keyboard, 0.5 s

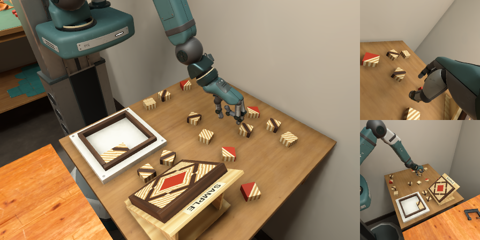R 152 492 560, 14 99 -1, 79 -12 -60, 27, tips 15 17 124, 15 76 125, 7 43 74. Base. Camera 575, 0 67 75, 100 0 0

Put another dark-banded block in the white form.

> d115 f13 w29 i7 j1
